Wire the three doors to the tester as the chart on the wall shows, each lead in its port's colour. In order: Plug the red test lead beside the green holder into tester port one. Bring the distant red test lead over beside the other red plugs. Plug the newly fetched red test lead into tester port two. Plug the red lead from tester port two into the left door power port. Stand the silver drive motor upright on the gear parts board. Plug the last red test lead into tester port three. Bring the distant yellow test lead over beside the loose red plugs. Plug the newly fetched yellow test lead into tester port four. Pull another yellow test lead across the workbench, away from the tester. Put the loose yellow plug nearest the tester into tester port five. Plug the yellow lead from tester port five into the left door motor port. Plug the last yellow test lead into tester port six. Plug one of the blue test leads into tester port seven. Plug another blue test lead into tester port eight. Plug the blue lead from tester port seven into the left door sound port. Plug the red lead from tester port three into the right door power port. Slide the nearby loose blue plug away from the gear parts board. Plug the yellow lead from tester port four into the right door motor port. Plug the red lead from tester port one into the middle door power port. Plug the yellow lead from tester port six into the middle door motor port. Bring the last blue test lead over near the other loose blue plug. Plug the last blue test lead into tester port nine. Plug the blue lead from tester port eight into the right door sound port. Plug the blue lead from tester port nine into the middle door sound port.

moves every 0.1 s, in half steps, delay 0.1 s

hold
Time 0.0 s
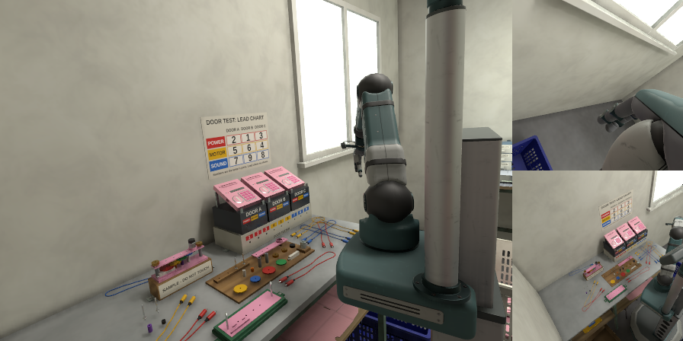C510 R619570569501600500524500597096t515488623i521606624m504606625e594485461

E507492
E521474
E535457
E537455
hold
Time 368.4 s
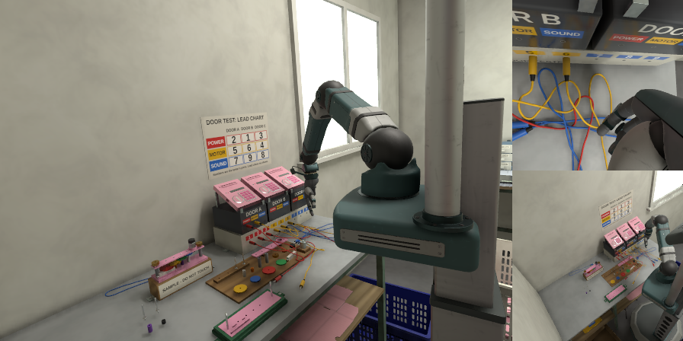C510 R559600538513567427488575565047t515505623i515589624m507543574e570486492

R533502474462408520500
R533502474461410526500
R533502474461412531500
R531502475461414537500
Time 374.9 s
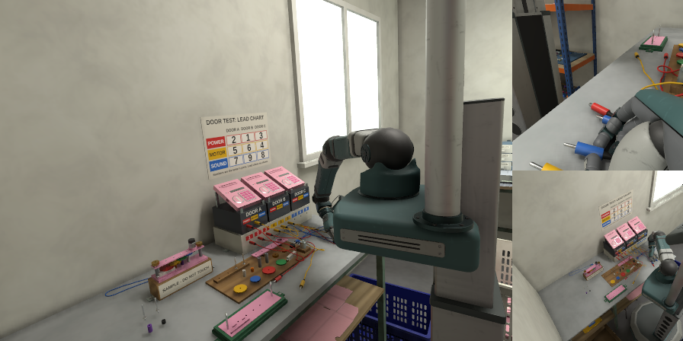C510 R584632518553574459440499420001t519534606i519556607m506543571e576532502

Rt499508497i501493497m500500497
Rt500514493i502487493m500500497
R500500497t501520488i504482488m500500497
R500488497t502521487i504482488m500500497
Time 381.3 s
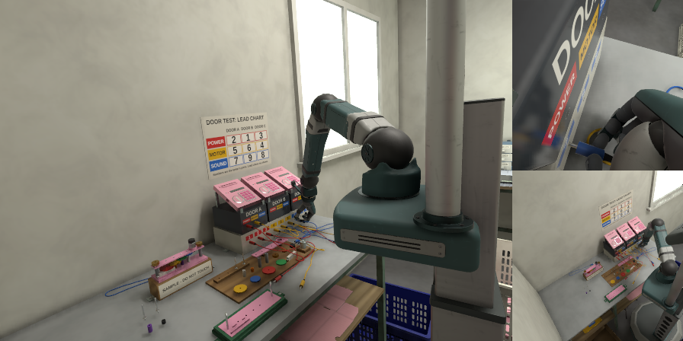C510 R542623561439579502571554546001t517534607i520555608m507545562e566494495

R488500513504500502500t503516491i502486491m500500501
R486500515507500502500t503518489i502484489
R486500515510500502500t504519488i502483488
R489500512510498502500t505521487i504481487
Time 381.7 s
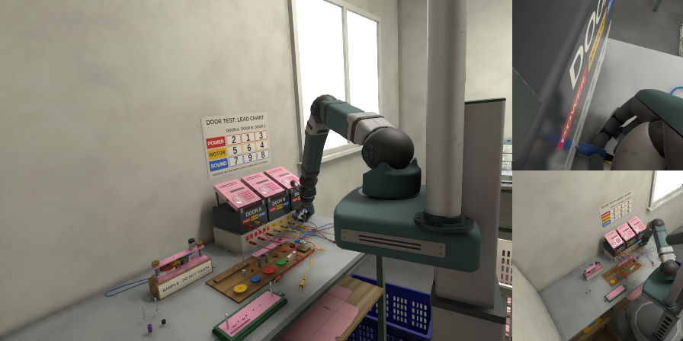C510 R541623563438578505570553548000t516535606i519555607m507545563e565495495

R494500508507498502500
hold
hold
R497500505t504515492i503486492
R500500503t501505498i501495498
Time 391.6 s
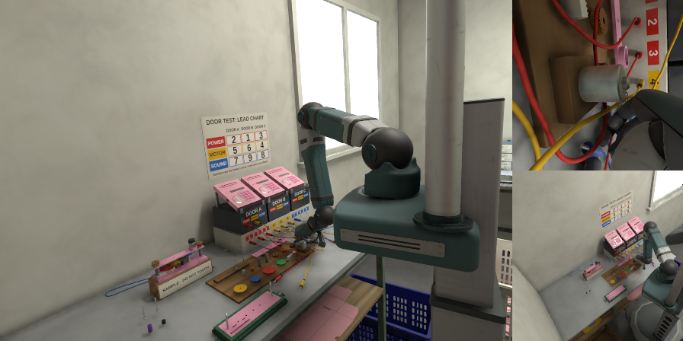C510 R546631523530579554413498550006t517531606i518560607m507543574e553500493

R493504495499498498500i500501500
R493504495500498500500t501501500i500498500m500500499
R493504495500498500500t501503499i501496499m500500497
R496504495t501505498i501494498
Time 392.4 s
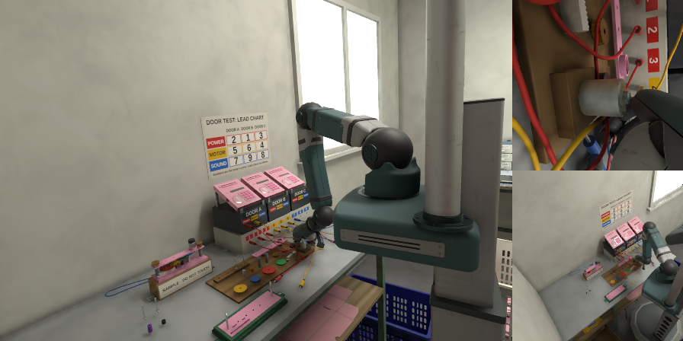C510 R544631522529579554413498548001t517534605i519557607m507543569e552500493

Rm500500497
Rt501506498i501493497m500500497
Rt501510496i502489495m500500497
R503502500t502513494i503487493
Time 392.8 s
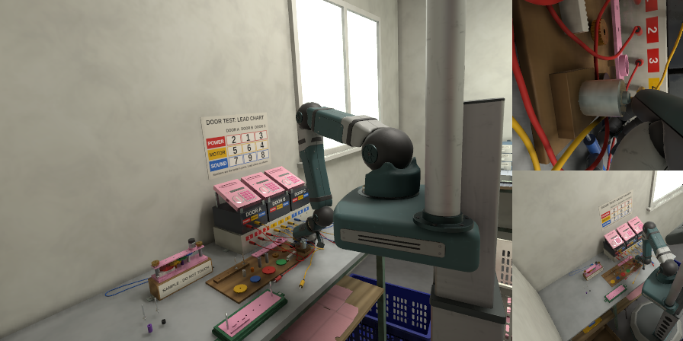C510 R544631522529579554413498548000t518535605i519557607m507544565e552500493

R510500505500502500500i503487493m500501498
R518498511501506502500
R524494516500510503500i503486492m500501498
R527486516497514505500t501509496i502490495
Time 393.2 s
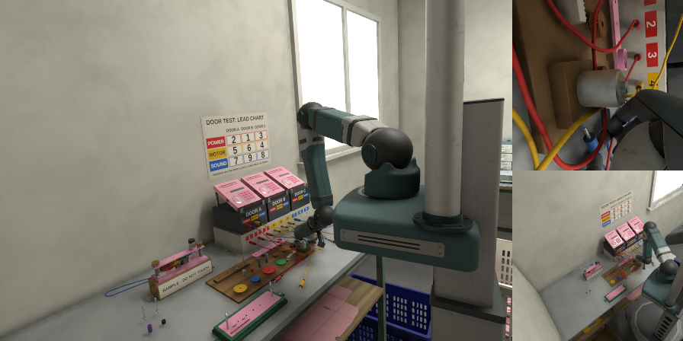C510 R547630524530579553414498552000t518536605i518557608m507545563e554499494

R530472513494518508500t500505498i501493497
R536462511489520509500
R539456511486524512500
R542452514483528514500
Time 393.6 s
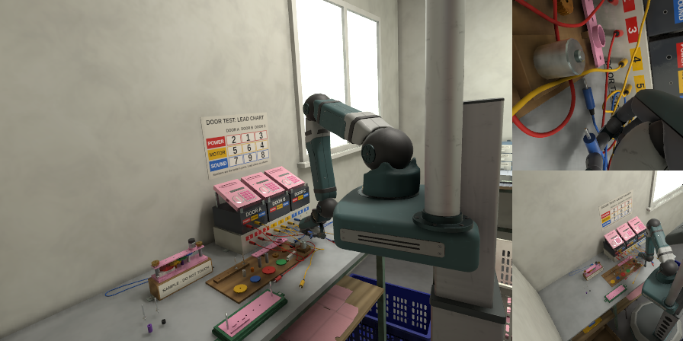C510 R554623526531585543423496564000t518535606i518557609m507545562e561490492

R546450526483534517500
R554452538482542521500t501506497i502493495
R560460554481548524500t501507496i502491494
R564470564481552527500t501509496i502490494
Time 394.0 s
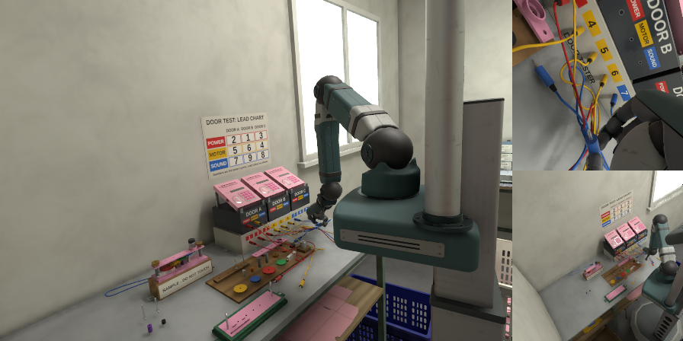C510 R564614532527594523445495584000t518537605i519554606m507545562e571478487

R564484574485552529500t501509496i501491496
R562500581490550528500t501509496i501493497
R555514582493546525500t500501503i500500503m499499512
R547526581494542524500t499502502
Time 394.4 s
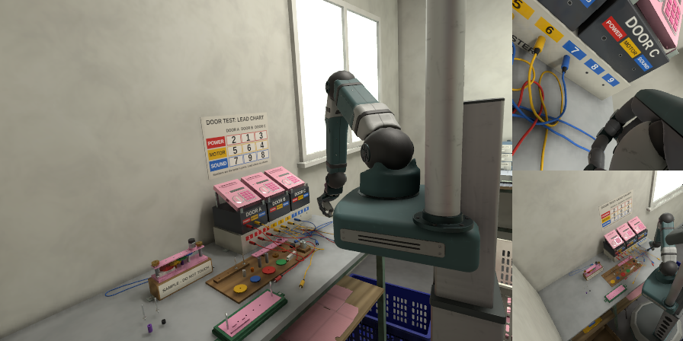C510 R576614548512599506480496598000t518540605i520551606m507544565e580479489

R533534577497534521500t500503501
R518524548499518511500t500504498i500496498m500500502
R507510518t501509494i501491494m500500497
R503500500503500500500t501504497i501495497
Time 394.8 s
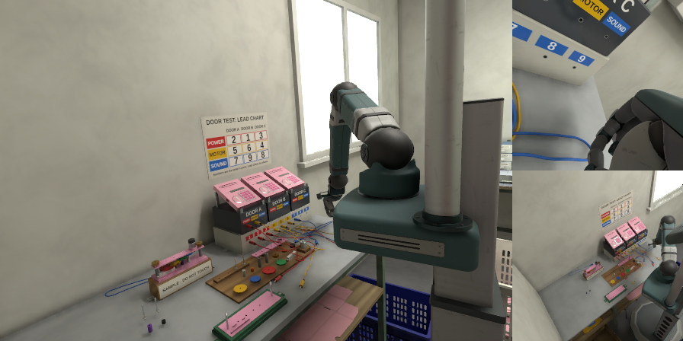C510 R580619559503600503496497600000t517541606i520551607m506543572e583486493

Rt501502499i500498499m500500497
Rt500501499i499499499m500500497
R500500500t500501499i500499499m500500497
R495496491500496497500t500499499i500501499m500500499
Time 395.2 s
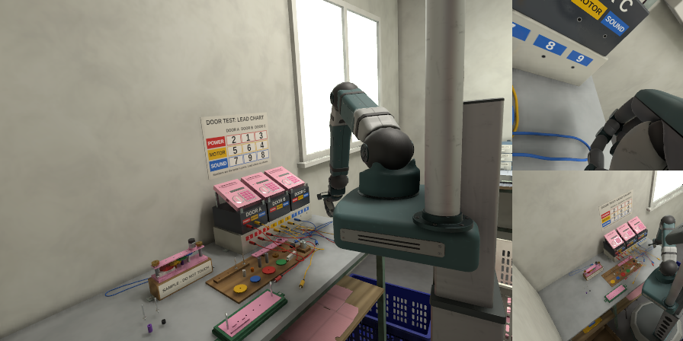C510 R580619558503600504496496600000t517540606i520551608m506544569e583486493

R489490481500490494500t500493501i499509500m500500502
R475482459504480489500t500488500i498515500m500500505
R459476435507466481500t500488502i498514501m500500502
R446480414509456474500t500492501m500500502
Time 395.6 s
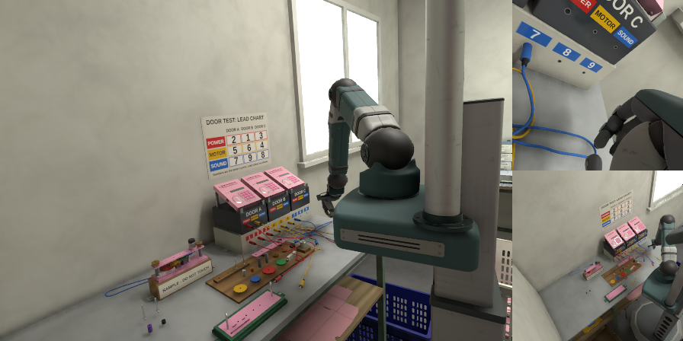C510 R574615548513599509477494597012t517528607i518566608m506543572e580481490

R439490402509448471500t500497500i499503500m500500502
R436504396511446470500
R436514396512444468500t500500499
R441532405512448471500i500499500
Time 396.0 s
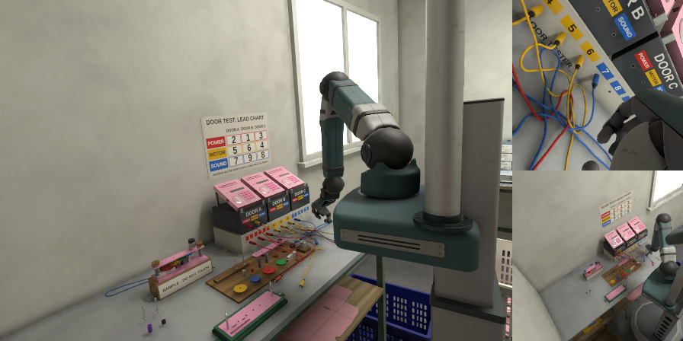C510 R562615528528592526440496580014t517527607i517568608m506543574e570478487

R449550423510456478500
R461550443508468485500
R477538464505480490500
R487520482502490496500
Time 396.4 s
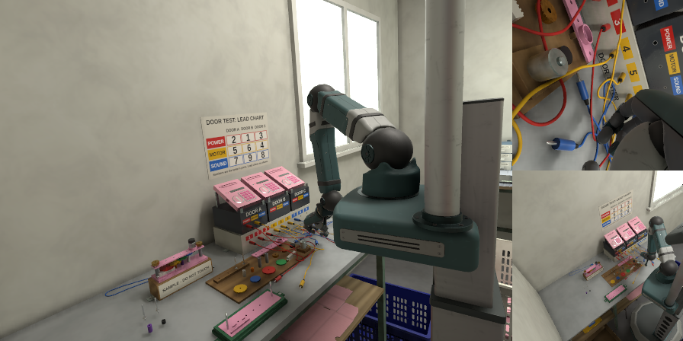C510 R556623518531588536425499567013t517527606i517567608m506543574e561488491

R495508494
hold
hold
R499510508t500501500i500499500
R500520516t500502499i500498499
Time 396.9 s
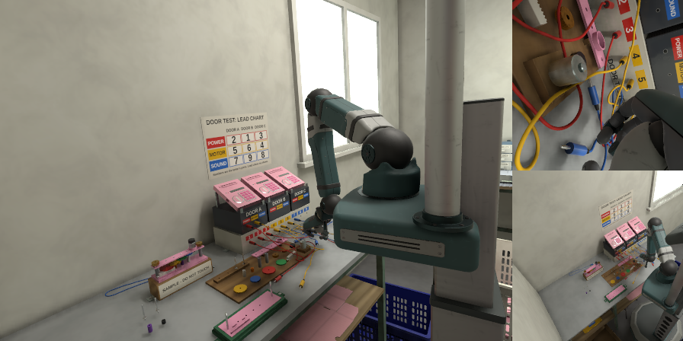C510 R555625517531588537424499565013t517527606i517567608m506543574e560490492

R499528514500502500500t500501500i500499500
R501530507
R500524503
R500514500
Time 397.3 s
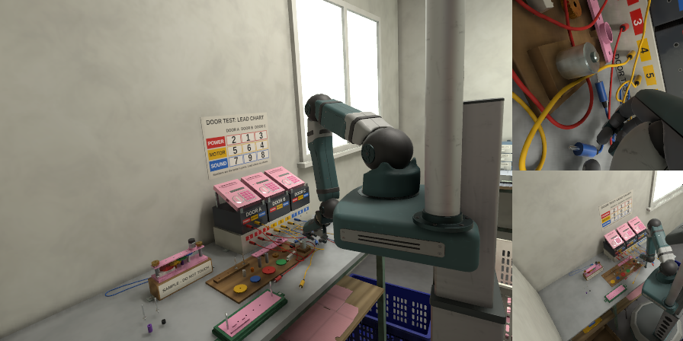C510 R556631520531588537425499566012t517528606i517566608m506543574e560495494

hold
hold
R496504498500498500500t500504500i500495500
R492504499
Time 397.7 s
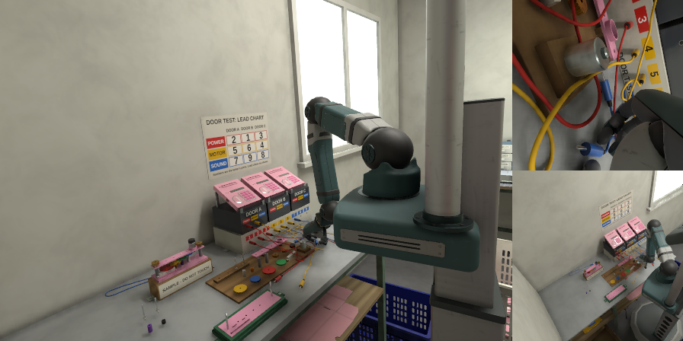C510 R555631520531588537425499566012t517528606i517565607m506543574e560496494

R490504498500496500500
R490504498t501503500i501496501
R490504498499496498500i500496501
R490504498t501498500
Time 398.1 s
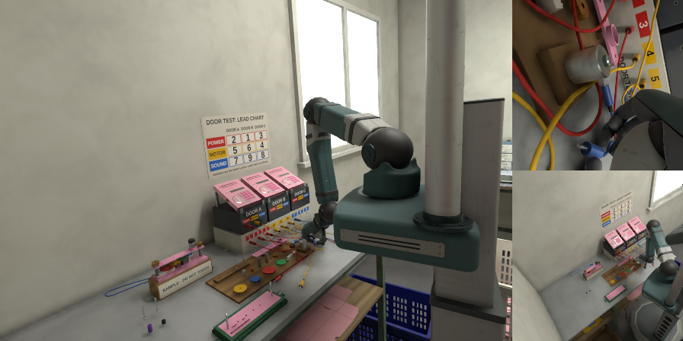C510 R553631520530588538423499564004t517532606i518559607m506543574e558496494

Rt501499500i500501500
R499504498t501502499i500500499m500500499
R502504499500500500500t501505498i501498499m500500497
hold
